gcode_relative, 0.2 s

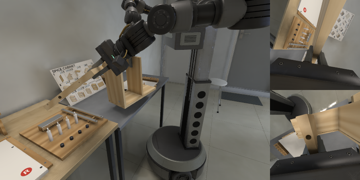R 394 112 1041, -5 -3 -100, 68 73 -5, 16. L 531 571 1131, 80 -14 -58, 57 -10 82, 16. Base. Camera 387 1071 1279, -1 -92 -40, -100 2 -3

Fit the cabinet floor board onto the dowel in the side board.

T1 G91 G1 X21.2 Y-3.5 Z-21.4 A0.3 B-0.4 C8.2 S0.0
T2 G91 G1 X0.0 Y0.0 Z0.0 A0.0 B0.0 C0.0 S0.4
